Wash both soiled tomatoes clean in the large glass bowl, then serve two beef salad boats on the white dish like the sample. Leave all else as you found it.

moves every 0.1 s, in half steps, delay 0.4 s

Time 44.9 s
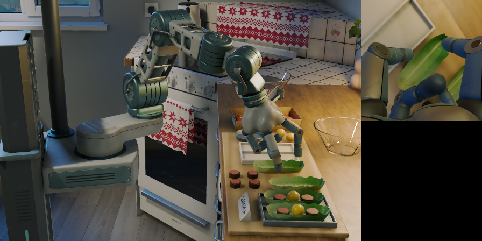C520 R560633544534594501503500400055t500467657i558500657m500541657r523500598e494559596

Rt500503500m500498500
Rt500504500m500498501
hold
Rt500504500m500498501
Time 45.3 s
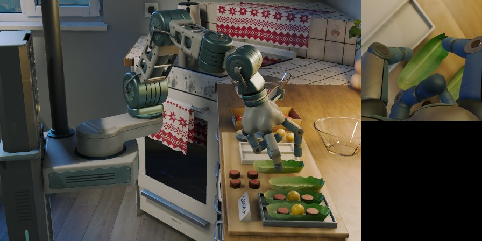C520 R560633544533594501503500400056t500466658i558500657m500541657r523500598e494559597

Rt500505499
Rt500506498
Rt500507497m500498500
Rt500507497
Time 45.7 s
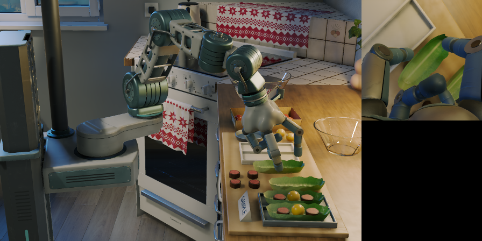C520 R560633544533594501503500400051t500469659i558500657m500539658r523500598e494559597

Rt500506498
Rt500501500m500498500
Rt500498501
Rt500497501
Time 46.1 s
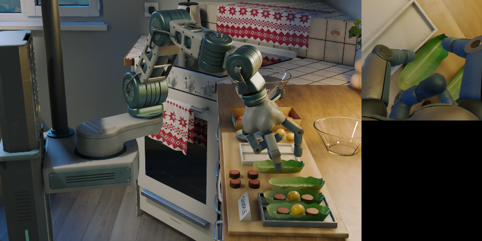C520 R560633544533594501503500400043t500475656i558500657m500537658r523500598e494559597

Rt500497501m500498500
R500496500
R501474502
R501450508500502500500m500498500
